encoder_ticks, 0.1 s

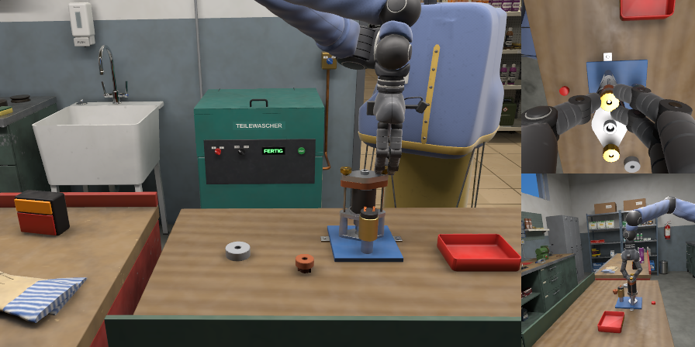R joints 116 14 -104 111 -74 20 161, 640 84 203, 1 0 -100, 90 44 0, 12, tips 0 -20 176, 15 15 177, -15 14 177. Torso joints 673. Base. Camera 1694 437 578, -78 -53 -34, -56 83 -2
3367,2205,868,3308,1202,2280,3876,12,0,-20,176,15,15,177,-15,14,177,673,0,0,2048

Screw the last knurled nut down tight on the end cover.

3385,2200,852,3307,1221,2293,3861,0,0,-15,175,15,12,176,-15,12,176,673,0,0,2048
